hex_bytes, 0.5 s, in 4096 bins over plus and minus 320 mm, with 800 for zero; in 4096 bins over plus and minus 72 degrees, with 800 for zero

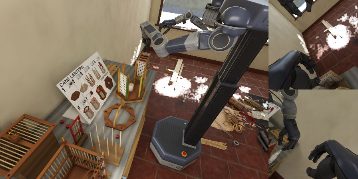R 282 398 1263, -35 93 4, -93 -36 9, 19, tips 15 30 124, 24 64 126, 7 64 125, -10 40 66, -22 39 59. L 158 513 1164, 0 100 0, -30 0 -95, 14, tips 15 -32 124, 24 -61 125, 6 -61 125, -10 -40 66, -21 -39 59. Base. Camera 735, 6 65 76, 100 -9 0

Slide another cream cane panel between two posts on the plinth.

800800800800800800CCD8008008008008008008008008008008008008008008007FB7F58E8800800800F297FF7E580080082480080081D8028008008008008008008018007FE
